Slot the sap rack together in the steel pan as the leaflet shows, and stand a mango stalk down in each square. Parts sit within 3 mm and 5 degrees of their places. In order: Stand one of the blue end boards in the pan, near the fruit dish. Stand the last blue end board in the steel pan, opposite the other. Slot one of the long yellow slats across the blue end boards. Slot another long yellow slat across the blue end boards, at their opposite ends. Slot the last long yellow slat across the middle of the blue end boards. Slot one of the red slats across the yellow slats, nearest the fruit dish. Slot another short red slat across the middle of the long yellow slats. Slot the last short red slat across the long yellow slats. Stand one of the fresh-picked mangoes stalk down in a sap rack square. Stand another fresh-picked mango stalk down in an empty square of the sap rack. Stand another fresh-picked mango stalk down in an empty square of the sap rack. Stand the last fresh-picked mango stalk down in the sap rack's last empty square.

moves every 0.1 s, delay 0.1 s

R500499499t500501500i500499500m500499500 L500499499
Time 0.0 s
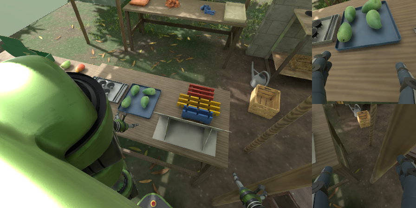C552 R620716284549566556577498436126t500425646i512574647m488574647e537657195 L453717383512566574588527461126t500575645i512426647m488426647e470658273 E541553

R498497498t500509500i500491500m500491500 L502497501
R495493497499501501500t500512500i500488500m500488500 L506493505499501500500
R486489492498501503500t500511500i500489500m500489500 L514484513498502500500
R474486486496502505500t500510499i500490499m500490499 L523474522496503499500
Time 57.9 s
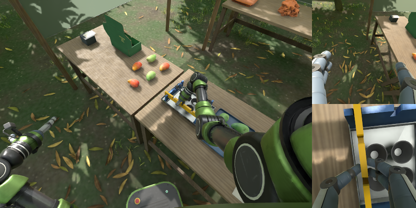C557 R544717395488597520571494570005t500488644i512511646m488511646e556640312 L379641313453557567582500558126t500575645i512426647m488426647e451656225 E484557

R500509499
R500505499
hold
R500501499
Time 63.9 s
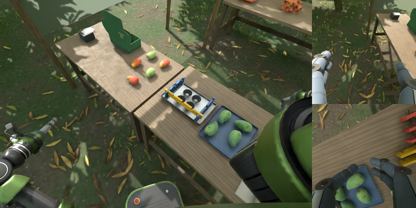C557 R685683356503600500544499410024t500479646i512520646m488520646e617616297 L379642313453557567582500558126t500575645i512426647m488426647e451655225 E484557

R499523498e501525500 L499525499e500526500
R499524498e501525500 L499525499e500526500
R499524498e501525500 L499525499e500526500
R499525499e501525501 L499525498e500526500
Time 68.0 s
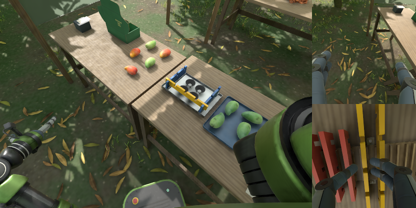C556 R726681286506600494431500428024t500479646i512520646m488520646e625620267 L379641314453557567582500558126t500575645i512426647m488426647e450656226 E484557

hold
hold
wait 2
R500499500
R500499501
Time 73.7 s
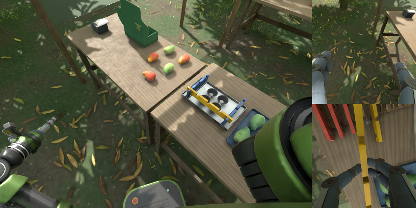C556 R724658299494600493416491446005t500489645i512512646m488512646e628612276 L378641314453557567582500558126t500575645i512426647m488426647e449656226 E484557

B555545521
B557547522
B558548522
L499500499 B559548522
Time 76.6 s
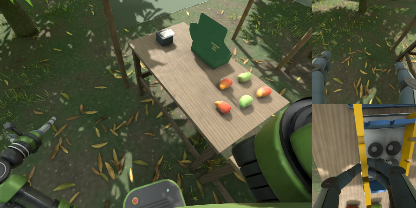C556 R724658299494600493416491446005t500489645i512512646m488512646e629612275 L379641314453557567582500558126t500575645i512426647m488426647e450656226 E484557

R485511501500502498500
R481515501499502497500
R482514499499502497500
R486511498499502497500
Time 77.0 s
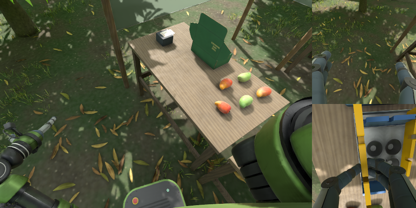C556 R721661299495600493415492448005t500489645i512512646m488512646e625618276 L379641314453557567582500558126t500575645i512426647m488426647e450656226 E484557

R493506497
hold
hold
R499499499
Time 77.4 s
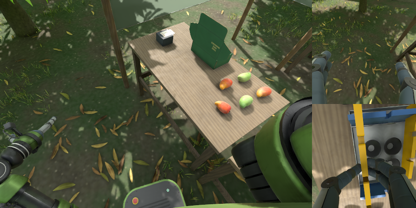C556 R718664299498600492414494449005t500489645i512512646m488512646e621623275 L379641314453557567582500558126t500575645i512426647m488426647e450656226 E484557

Rt500524488m500478489
hold
R499501499
R499506499499500500500
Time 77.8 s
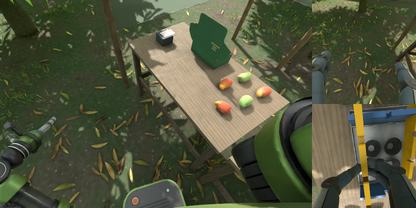C556 R718664299498600492414494449005t500489645i512512646m488512646e621623275 L379641314453557567582500558126t500575645i512426647m488426647e450656226 E484557

R500513500
R500518500
R500520500
R499520499
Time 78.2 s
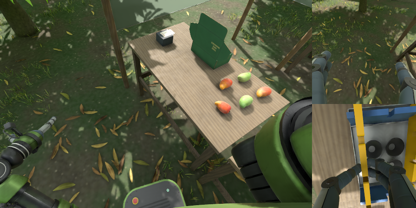C556 R718669299498600491414493449005t500489645i512512646m488512646e621623275 L379641314453557567582500558126t500575645i512426647m488426647e450656226 E484557

R499519499
R499518499
R499517499
R499515499
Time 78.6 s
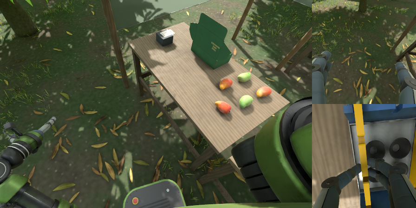C556 R718676299498600491414493449005t500489645i512512646m488512646e620624275 L379641314453557567582500558126t500575645i512426647m488426647e450656226 E484557

R499512499
R499511499
R499507499
hold
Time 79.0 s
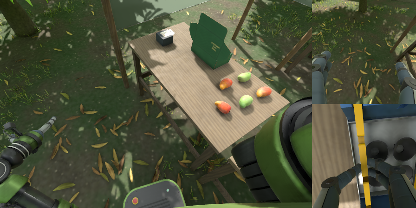C556 R718680299498600491414493449005t500489645i512512646m488512646e620624275 L379641314453557567582500558126t500575645i512426647m488426647e450656226 E484557

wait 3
Rt500512494i500488495m500489495
Rt500499500i500499500m500499500
R499499499t500499500i500501500m500501500
R499497499t500498500i500503500m500503500
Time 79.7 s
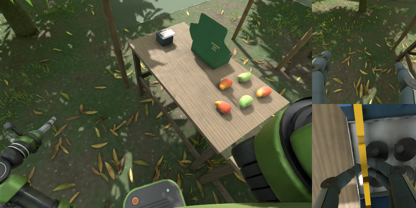C556 R718681299498600491414494449008t500487645i512513647m488513647e620624275 L379641314453557567582500558126t500575645i512426647m488426647e450656226 E484557

R499493499t500497500i500504500m500504500
R499487500t500492500i500507500m500507500
R500483502499499498500t500492500m500505500
R503481506497496497500t500495500
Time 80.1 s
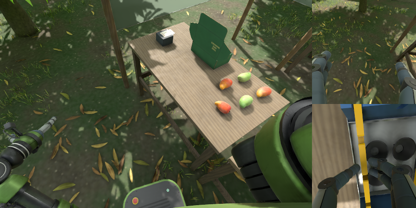C556 R718679299498600491414493449019t500482645i512518647m488518647e620624275 L379641314453557567582500558126t500575645i512426647m488426647e450656226 E484557

R508484514494492494500
R514487523491488492500m500501500
R519489532489486490500
R522489537489487490500
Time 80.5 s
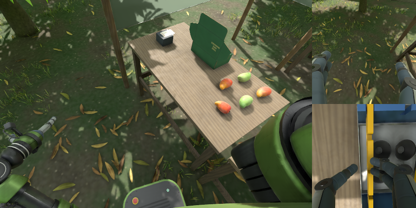C556 R721674304506599484419495442024t500479645i512521647m488520647e621623278 L379641314453557567582500558126t500575645i512426647m488426647e450656226 E484557

R518490531491489492500
R512491520494493494500
R505494509
R501496502499498498500
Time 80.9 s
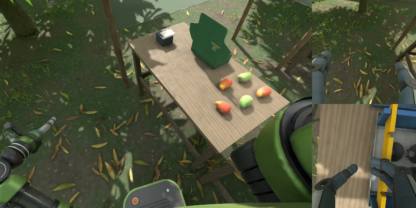C557 R727672313516596476425495434024t500479645i512521647m488520647e624615285 L379641314453557567582500558126t500575645i512426647m488426647e450656226 E484557

hold
hold
hold
hold
B497495495
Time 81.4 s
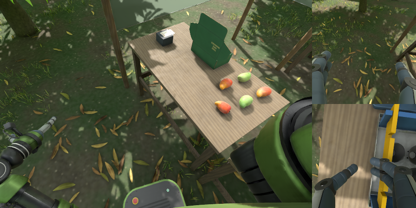C556 R728671314518595475426496432024t500479645i512521647m488520647e624615286 L379641314453557567582500558126t500575645i512426647m488426647e450656226 E484557

B491487486
B483477475
B476469466
B470461457
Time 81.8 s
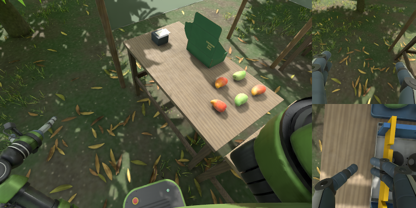C557 R729670313518595475426496432024t500479645i512521647m488520647e627615285 L380642313453558567582500557126t500575645i512426647m488426647e453656225 E484557

B465454450
B461449444
B458447440
B456446438
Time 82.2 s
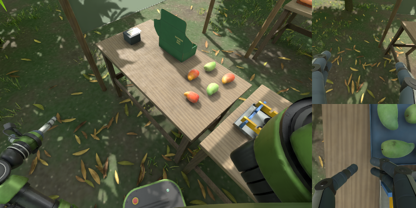C557 R728671314518595475426496432024t500479645i512521647m488520647e624615285 L379641313453557567582500558126t500575645i512426647m488426647e451656225 E484557

B456445437
B458446439
B460449442
B464454448
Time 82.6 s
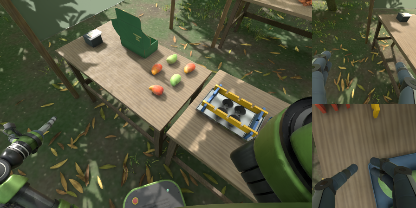C557 R728671314518595475426496432024t500479645i512521647m488520647e628615282 L379641313453557567582500558126t500575645i512426647m488426647e453656225 E484557

B469460455
B475467464
B481475473
B489485483
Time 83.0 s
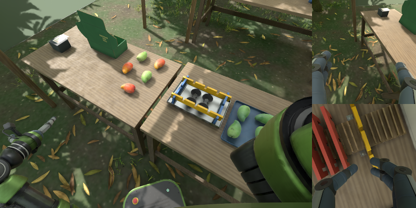C556 R727671314517595475426496432024t500479645i512521647m488520647e624616284 L378640314452557567582501558126t500575645i512426647m488426647e450656226 E484557

B496494492
hold
hold
hold
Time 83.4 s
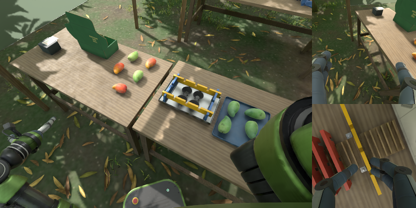C556 R727671314517595475426496432024t500479645i512521647m488520647e622616287 L378640314452557567582500558126t500575645i512426647m488426647e448657227 E484557

hold
hold
hold
hold
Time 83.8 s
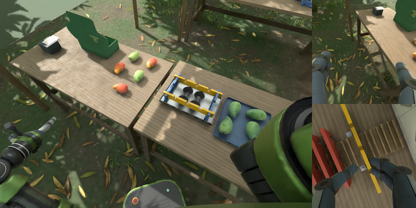C556 R728671314518595475426496432024t500479645i512521647m488520647e624615286 L379641314453557567582500558126t500575645i512426647m488426647e450656226 E484557

hold
hold
R499499499
hold
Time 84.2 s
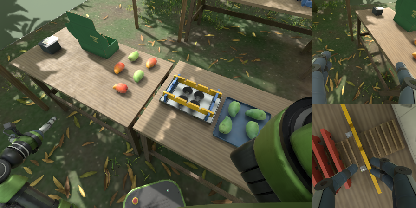C557 R728671314518595475426496432024t500479645i512521647m488520647e624615286 L379641314453557567582500558126t500575645i512426647m488426647e450656226 E484557

hold
R499500498500499499500
R499501498499498498500
R500505496497494495500
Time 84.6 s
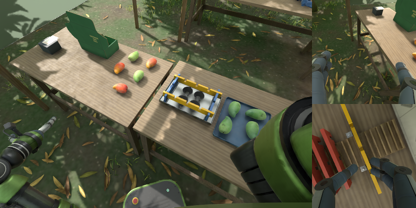C556 R728671314518595475426496432024t500479645i512521647m488520647e624615286 L379641314453557567582500558126t500575645i512426647m488426647e450656226 E484557

R502509493495491492500
R503514491494487489500
R504515490493485487500
R503514490493484487500
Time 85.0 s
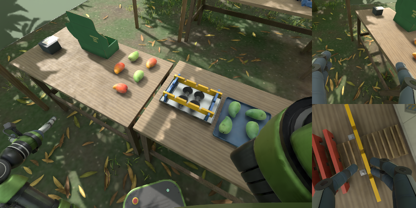C557 R729674312527592472432498426024t500479645i512521647m488520647e621620285 L379641314453557567582500558126t500575645i512426647m488426647e450656226 E484557

R503511491492485487500
R501509493494488489500
R501507496495491492500
R500505497498494495500
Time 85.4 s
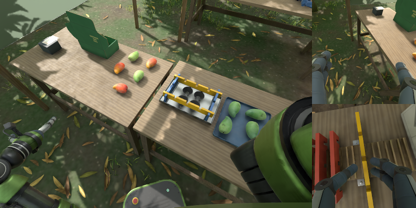C556 R730678310543586471445500417024t500479645i512521647m488520647e615628282 L379641314453557567582500558126t500575645i512426647m488426647e450656226 E484557

hold
R499500498500499499500
R499499499
hold
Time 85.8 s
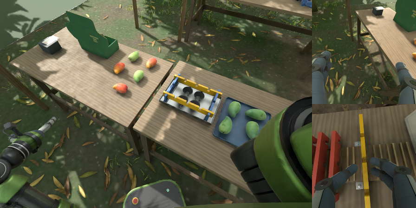C556 R731680309550582472451500413024t500479645i512521647m488520647e613630281 L379641314453557567582500558126t500575645i512426647m488426647e450656226 E484557

hold
R499505499
R499512499
R499520499
R500524500
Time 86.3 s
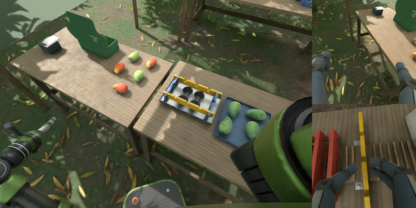C556 R731682310550582472450500413024t500479645i512521647m488520647e613630281 L379641314453557567582500558126t500575645i512426647m488426647e450656226 E484557

R500524500
R499521499
R499513499
hold
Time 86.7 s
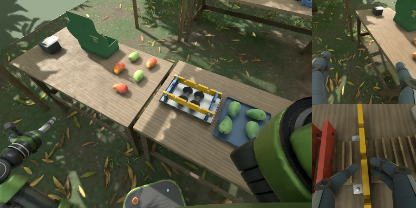C556 R731690310550582471450500413024t500479645i512521647m488520647e614628282 L379641314453557567582500558126t500575645i512426647m488426647e450656226 E484557

R499500499
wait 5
R500499498
hold
hold
